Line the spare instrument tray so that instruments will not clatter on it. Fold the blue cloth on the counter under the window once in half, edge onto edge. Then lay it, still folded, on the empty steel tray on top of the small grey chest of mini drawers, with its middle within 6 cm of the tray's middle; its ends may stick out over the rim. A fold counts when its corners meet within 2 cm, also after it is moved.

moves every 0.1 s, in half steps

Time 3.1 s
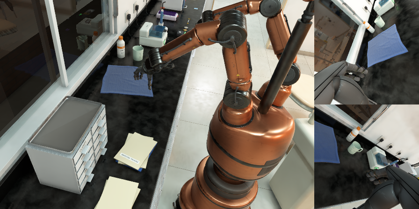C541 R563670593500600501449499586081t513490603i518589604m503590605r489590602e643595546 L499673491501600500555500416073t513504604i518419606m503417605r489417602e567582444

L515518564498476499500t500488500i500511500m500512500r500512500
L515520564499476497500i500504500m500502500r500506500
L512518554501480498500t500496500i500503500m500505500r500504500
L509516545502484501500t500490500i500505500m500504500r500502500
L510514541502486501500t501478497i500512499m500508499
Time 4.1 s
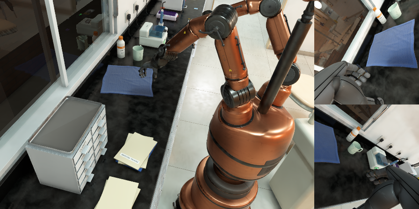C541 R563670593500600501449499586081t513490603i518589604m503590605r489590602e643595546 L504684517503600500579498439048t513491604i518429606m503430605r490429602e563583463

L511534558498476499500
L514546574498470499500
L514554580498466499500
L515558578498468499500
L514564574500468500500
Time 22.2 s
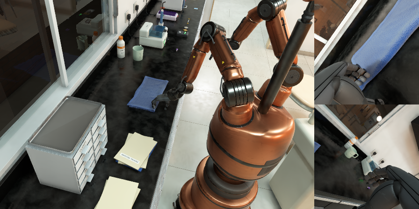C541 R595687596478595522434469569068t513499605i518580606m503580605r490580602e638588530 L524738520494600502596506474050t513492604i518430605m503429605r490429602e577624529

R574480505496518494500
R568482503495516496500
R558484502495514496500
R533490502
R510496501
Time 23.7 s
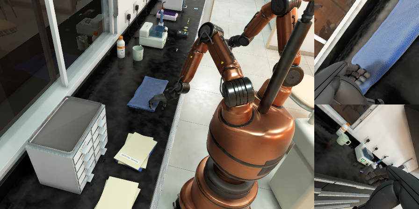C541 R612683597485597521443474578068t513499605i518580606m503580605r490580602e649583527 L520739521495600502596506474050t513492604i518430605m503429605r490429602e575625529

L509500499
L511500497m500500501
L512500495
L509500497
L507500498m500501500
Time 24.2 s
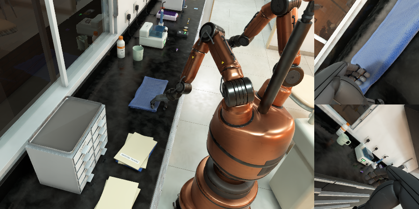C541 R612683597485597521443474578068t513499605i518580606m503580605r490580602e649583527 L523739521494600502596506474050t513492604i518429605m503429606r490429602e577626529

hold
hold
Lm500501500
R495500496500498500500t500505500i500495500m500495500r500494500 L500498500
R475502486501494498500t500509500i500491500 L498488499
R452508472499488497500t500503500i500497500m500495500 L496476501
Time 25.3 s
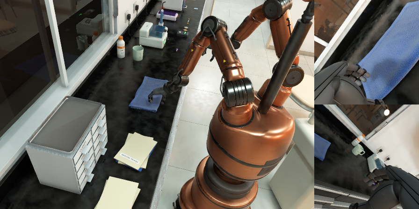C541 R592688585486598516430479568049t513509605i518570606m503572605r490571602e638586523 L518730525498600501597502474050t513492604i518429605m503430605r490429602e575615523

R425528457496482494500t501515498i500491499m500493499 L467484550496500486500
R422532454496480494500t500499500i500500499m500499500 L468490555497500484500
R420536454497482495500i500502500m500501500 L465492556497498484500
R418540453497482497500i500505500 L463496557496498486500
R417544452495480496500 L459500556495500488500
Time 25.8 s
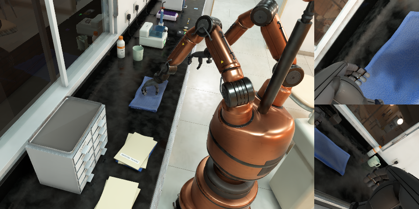C541 R570697572488599510418485555048t513509605i518570605m503570605r490571602e625594521 L509727539512599497596488476050t513492604i518429605m503430605r490429602e566613518

R420546455496480494500 L462506553497500489500
R420548454497482495500e447546494 L466510548499498489500
R420550454497482497500e447550494 L468514540499498491500
R420552454497482497500 L469514536498500493500
R425556457497482497500 L474516534498500493500
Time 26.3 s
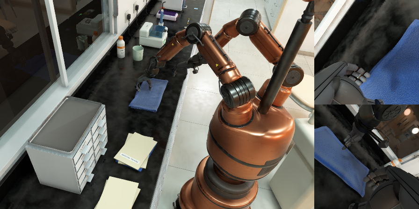C541 R548711559492600505409490541050t513508605i518571605m503571605r490571602e611606521 L499730552521598495595478477050t513492604i518429605m503430605r490429602e557622518

R429558458497484497500 L478516531499500496500
R435560460497486497500 L481514526499500496500
R442558465497486497500 L485512520
R452552472499488497500 L491508510
R463542478498492499500
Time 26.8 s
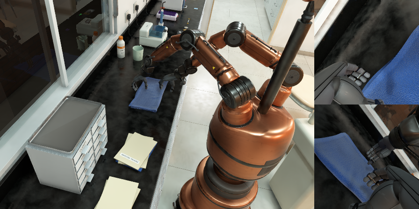C541 R531727550495600502404495528050t513508605i518571605m503571605r490571602e602623524 L495734558525597494594474477050t513492604i518429605m503430605r490429602e552630519

R481524486
R495506496500498500500
L500498500
hold
hold
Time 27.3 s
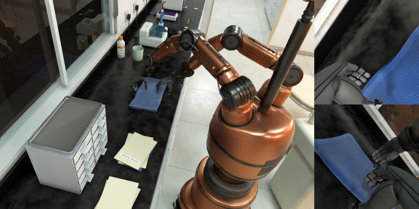C541 R529730548495600501404495526050t513508605i518571605m503571605r490571602e601626525 L495734558525597494594475477050t513492604i518429605m503430605r490429602e552630519

hold
R501512498 L503508499501500503500
R500524500 L504516499502500507500
R500528500 L504520499
R500522500 L504518499
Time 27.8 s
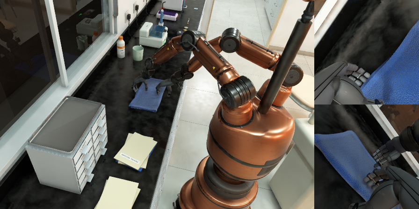C541 R529735548495600501404495526050t513508605i518571605m503571605r490571602e599629524 L495737558522597495595478477050t513492604i518429605m503430605r490429602e553631520

R503518499 L503514499
R500512500 L501512498m500499500
R500506500
hold
Li500499500
hold
Li500498500m500497501
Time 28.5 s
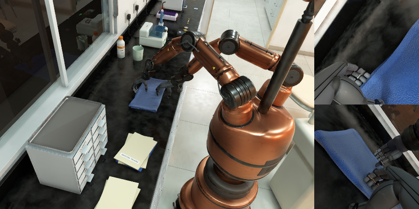C541 R529737548495600501404495526050t513508605i518571605m503571605r490571602e598632524 L495738558521598495595479477049t513492604i518430605m503431605r490429602e553633521

R502502501 Lm500496501
R504502499
R507502498
R509502497 Lm500495501
R511502497 L503508499i500498500
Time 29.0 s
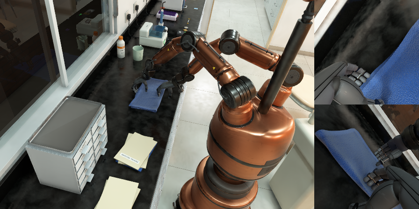C541 R531737547495600502404495526051t513508605i518571605m503572605r490571602e598631523 L495738558521598495595479477049t513492604i518430605m503431605r490429602e554633521

R509500499i500499500m500498500
Lm500494501
hold
Ri500498501 Li500498501m500494502
hold
R501502498 Lm500493502
R501504498i500498500 Li501497500
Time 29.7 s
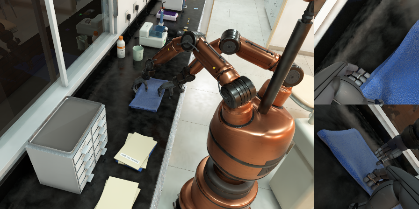C541 R532737547495600501404495526050t513508605i518571606m503571605r490571602e598631523 L495738558521598495595479477049t513492604i517430606m503430605r490429602e554633521

R502506501
R504504499
R509504499i500498499 Lm501493501
R511504497 Li500499499m501492501
R511504499m500498501
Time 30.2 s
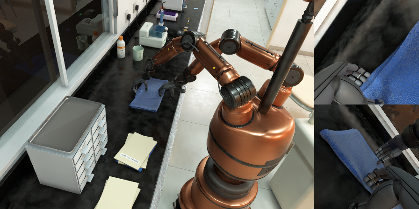C541 R533737547495600502404494526050t513508605i518571605m503572605r490571602e598630522 L495738558521598495595479477050t513492604i518428605m504430605r490429602e554633521

R506502500
Li499500500
Rm500496500 Li500501500m500491501
R502504501
Rm500496499 Li500501500
R506504500
R509504499i500499501 Lm500490501
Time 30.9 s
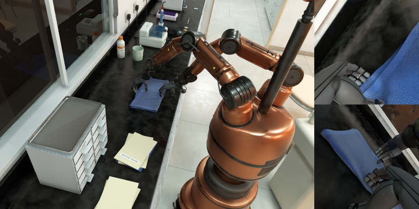C541 R534737546494600502404494526050t513508605i518570605m503571605r490571602e598630521 L495738558521598495595479477050t513492604i518429605m504430605r490429602e554633521

R509504499
R509502499
R507496498
R504488499 Lm500490502
R500478500
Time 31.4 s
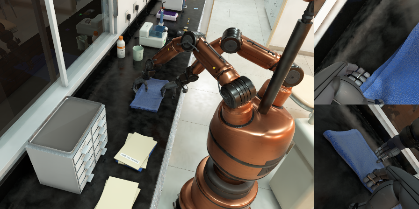C541 R536736546495600502404495526048t513508605i518570606m503568605r490571602e599628521 L495738558521598495595479477050t513492604i518429605m503430605r490429602e554633521

R498474499m500501500 Lm500490502
R497484501i500501499m500502500
hold
hold
Rm500501500
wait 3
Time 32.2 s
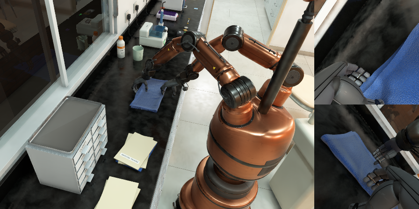C541 R536733546495600501404495526050t513508605i518571605m503571605r490571602e600625521 L495738558521598495595479477050t513492604i518429605m503429605r490429602e554633521

R497500501
hold
R498500499
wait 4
Re505498512
R494496494 L501502496
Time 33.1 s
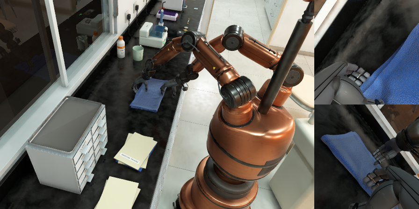C541 R535733546495600501404495526050t513508605i518571605m503571605r490571602e600625522 L495738558521598495595479477050t513492604i518429605m503429605r490429602e554633521

R483492482 L502490494499498497500
R471492466 L502484482499494497500
R465498453 L498486461501490498500
R465506451 L492492447501488498500m500504499
R468512454 L491502443500488500500m500508499
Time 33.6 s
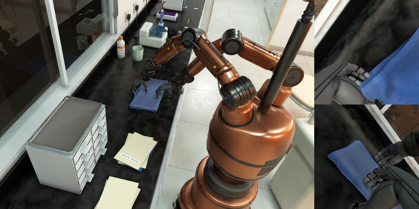C541 R527733535495600501404495526050t513508605i518571605m503571605r490571602e598627515 L494735549522597497596478484053t513492604i518429605m503423606r490429602e553628519

R477516465 L493510456500492500500m500508499
R488520479 L497514476500496500500
R497520491 L499514491
R499516497 L501512498
R503510499
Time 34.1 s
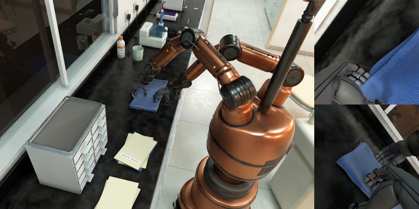C541 R525737531495600501404495526050t513508605i518571605m503571605r490571602e595632510 L494738545522598498597478487049t513492604i518430605m504430605r490429602e552628517

R507506498 L503508499
R511504497
R513502498i500499501
R514502496 Li500499501
R514504496 Li500498501
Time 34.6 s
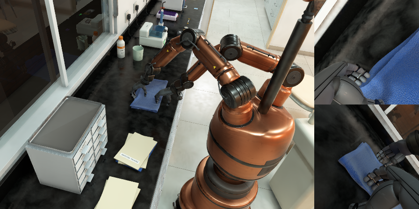C541 R527737530494600501404494526052t513508605i518572606m503572605r490571602e596631509 L494738545521598498597479487049t513492604i518430605m504431605r490429602e552628518

R511500497m500498500 Lm500498501
R506492500i500497500
R502482501m500497501 Lm499497500
R500500500m500497500 L500500500500500500500
Ri500500499m500499500 Li500497500
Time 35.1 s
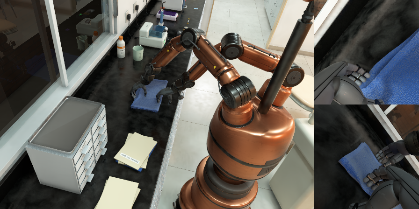C541 R529737530495600501404495526049t513508605i518570606m503570606r490571602e596629509 L494738545521598498597479487050t513492604i517430606m503429605r490429602e552628518

Ri500501500m500501500
Ri500501500m500501500
Lm500498501
hold
R498496499 L497492495m501499501
R500492500t500498500i500502500m500502500r500502500 L495476488
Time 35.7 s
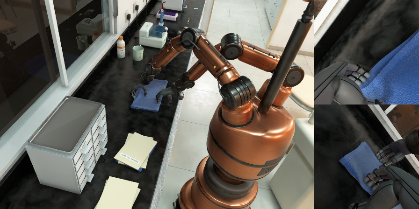C541 R528736530495600501404495526050t513508605i518571605m503570605r490571602e596630509 L493737544521598498597479487051t513492604i517428606m503428606r490429602e552627517

R501484504t500491500i500509500m500509500r500509500 L495466475
R503476511 L493464462499498502500i500501499m500501499
R508474534501504503500 L497468451499494502500m500502499
R514476561501510503500 L503472446499488502500i500501500
R534470570501516504500 L511480453499480504500
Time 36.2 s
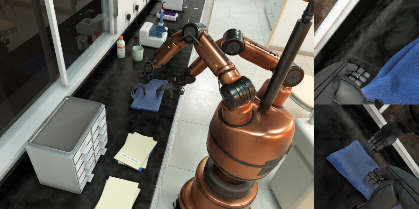C541 R530731538494600502405494529067t513499605i518579606m503579605r490580602e598625513 L492729534520598498598480492050t513492604i517429605m504429605r490429602e553618512

R562462562501518504500 L518486464501470504500
R580456551503518505500 L522490476501464504500i500501500
R587456545503518505500 L519494481499462502500
R587458545503518505500 L516496484499462502500
R587458545503516505500e533452502 L515498486499462504500
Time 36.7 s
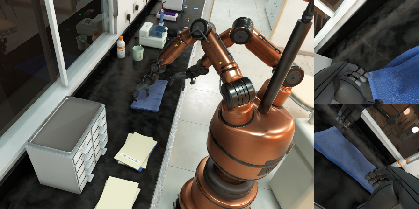C541 R550720553489599505411488545068t513499605i518579606m503579605r490580602e606611515 L497726527516599504596483523050t513492604i517429605m504429605r490429602e563617519

R588456545503516505500 L514498490499464504500
R587456545503516503500 L512496489499464502500
R585456548503516503500 L509498490499462502500
R583454548503516503500 L507500492497462501500
R580454551503518503500 L507500492497464501500
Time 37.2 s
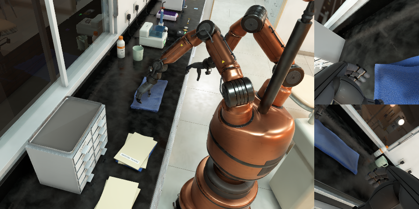C541 R573708565486599509420483557068t513499605i518579606m503579605r490580602e618599520 L500726524512599508582486555050t513492604i517429605m504429605r490429602e572623526

R580454553503518503500e551462516 L507500492497464501500
R579454555503518503500 L504500493499462502500
R575452555505518504500 L504500493499462502500
R572452557505518504500 L504502493497464501500
R568454555503516503500 L502504494497464501500
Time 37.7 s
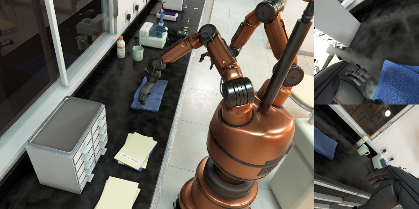C541 R594695581485598516431478569068t513499605i518579606m503579605r490580602e634589525 L501727522507599509558488581050t513492604i517429605m504429605r490429602e575630530

R563458552503516503500 L500504494497462501500
R558460550503514503500 L502504494497462501500
R552462546503514503500e547484505 L500504494497464501500
R549464545504512501500e540486500 L499506496498464499500
R534474532502510501500 L499506497500472500500
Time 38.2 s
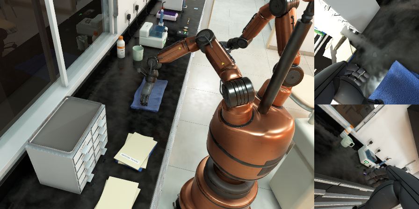C541 R610685595484597520442474577068t513499605i518579606m503579605r490580602e648583528 L501728521503600508527491596050t513492604i517429605m504429605r490429602e572638532

R515488513
hold
hold
hold
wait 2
R501498498
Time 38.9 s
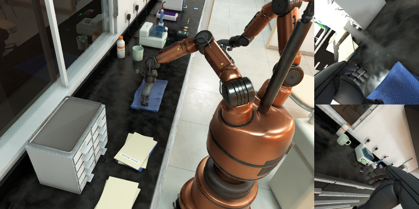C541 R612683596485597521443474578068t513499605i518579606m503579605r490580602e650583528 L501728521502600509522491597050t513492604i517429605m504429605r490429602e571638532

hold
hold
L500502500
L501516496
L505530491
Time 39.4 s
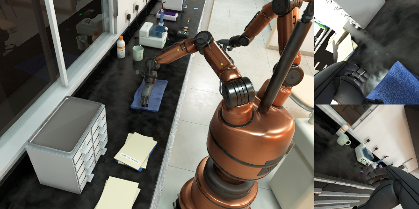C541 R612683596485597521443474578068t513499605i518579606m503579605r490580602e650583528 L501731520502600509522491597050t513492604i517429605m504429605r490429602e571639532

L505534491
L501532496
L501528498
L501526498
L500522500
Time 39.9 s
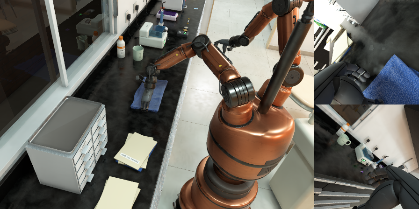C541 R612683596485597521443474578068t513499605i518579606m503579605r490580602e650583528 L502739519502600509522491597050t513492604i517429605m504429605r490429602e570644532

L500516500
L500508500
hold
hold
L501506503t500494500i500505500m500505500r500505500
L503504505
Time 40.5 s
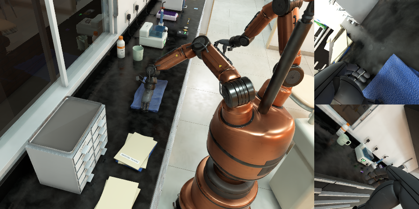C541 R612683596485597521443474578068t513499605i518579606m503579605r490580602e650583528 L502740519502600508521492597049t512492604i517430605m504430605r490429602e570646532

L502504507r500505500
L502504507t500495500i500505500m500504500r500505500
L502504507i500505500m500504500r500505500
Lt500496500i500505500m500504500r500505500
L503504505t500496500i500505500m500504500r500505500
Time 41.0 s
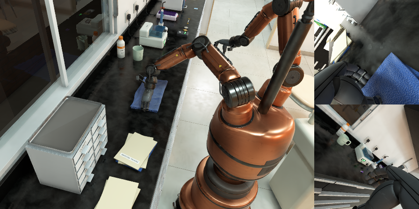C541 R612683596485597521443474578068t513499605i518579606m503579605r490580602e650583528 L502740520502600508522491597036t512485604i517434605m504438605r490438602e570646533

L502504507i500505500m500504500r500505500
L502504507t500496500i500505500m500504500r500505500
L503504505t501497500i500505500m500504500r500505500
L503504505t501497500i500505500m500504500r500505500
L502504507t501496500i500505500m500504500r500505500
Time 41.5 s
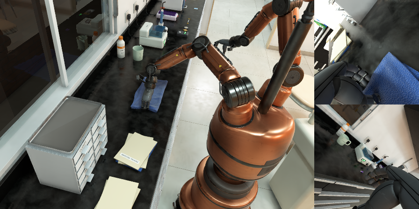C541 R612683596485597521443474578068t513499605i518579606m503579605r490580602e650583528 L502740522502600509522491597026t512481604i517440605m504444605r490445602e570646533

L502502507i500505500m500504500r500505500
L502502507t500497500i500505500m500504500r500505500
L503502505t500497500i500505500m500504500r500505500
L503502505i500505500m500504500r500505500
L503502505t500498501i500505500m500505500r500505500
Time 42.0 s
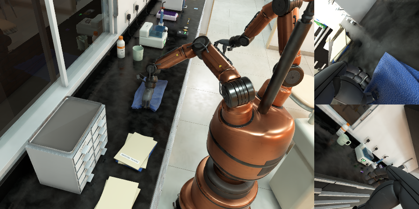C541 R612683596485597521443474578068t513499605i518579606m503579605r490580602e650583528 L502740523502600509522491597015t513476604i517447606m504449605r490453602e570646533

L503502505t500497501i500506500m500505500r500505500
L502504507i500506500m500505500r500506500
Lt500496500i500507499m500506499r500506500
L501504504t500495500i500507499m500506499
L503504505t500494500i500508499m500507499
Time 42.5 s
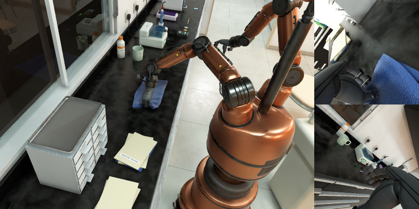C541 R612683596485597521443474578068t513499605i518579606m503579605r490580602e650583528 L503739524502600509522491597007t513473605i517453606m504454606r489460603e571646533

Lt500499499r500502499
Lt500499499i500504499m500508499
L503504505t501481494i499511496m500506496
L503500505t503467487i498518492m501509494
L501498503t506458478i498523488m501511492
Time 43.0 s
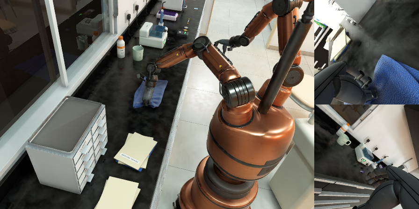C541 R612683596485597521443474578068t513499605i518579606m503579605r490580602e650583528 L503739525502600509522491597004t512473605i518456606m503457606r489461602e571646533

L500494500
L501486498497502501500
L501480498496504501500t505461478
L501472498494504500500i497524487m499513492
L499466496493504502500
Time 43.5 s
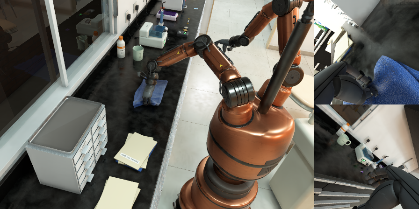C541 R612683596485597521443474578068t513499605i518579606m503579605r490580602e650583528 L503735525502600506524494597003t513471605i518456606m505456606r489461603e572644533

L500460494492506504500m499514492
L500456494491506503500t505461478
L500448494491508503500
L499442491489510503500
L499438491489510503500
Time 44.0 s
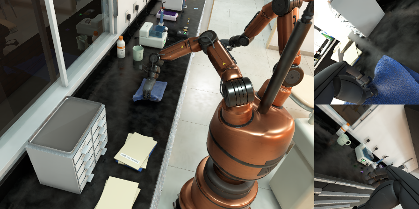C541 R612683596485597521443474578068t513499605i518579606m503579605r490580602e650583528 L502722523499600497531503595002t514470605i518455606m505456607r489461603e578638534

L499438491489508503500m499514492
L499458496491506501500
hold
hold
hold
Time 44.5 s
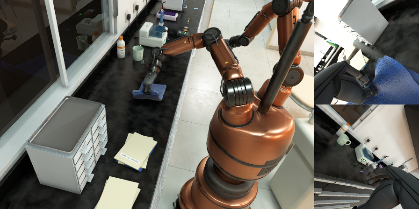C541 R612683596485597521443474578068t513499605i518579606m503579605r490580602e650583528 L502714522498600491535509593002t514470605i519455606m504456607r489461603e581635534

hold
hold
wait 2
L474488496494504504500
L447474494489506507500
L435470492487506506500
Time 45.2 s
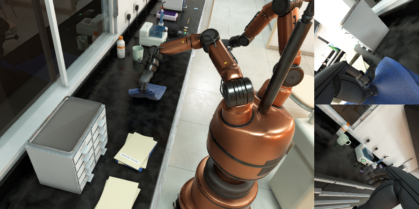C541 R612683596485597521443474578068t513499605i518579606m503579605r490580602e650583528 L495710521494599486537515592002t514470605i519455606m504455607r489461603e578637533

L432468491486506506500
L431466486485506508500
L430466484484506510500
L428464481484508510500
L428462477485508508500
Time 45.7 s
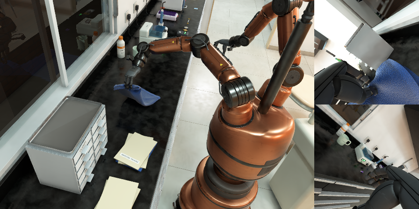C541 R612683596485597521443474578068t513499605i518579606m503579605r490580602e650583528 L475701516486595473541530586002t514469605i519454607m504455607r489461603e566642530

L426460470483506507500
L425458465482504509500
L427458460482504509500
L427454453482504511500
L429450446482502511500
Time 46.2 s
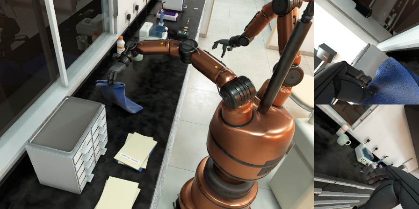C541 R612683596485597521443474578068t513499605i518579606m503579605r490580602e650583528 L455689505478588459541547578001t514468604i519453607m504455607r489461603e551647523

L433448439482502509500
L440448431482502509500
L446446426482500509500
L454444420482498509500
L462444416483496507500
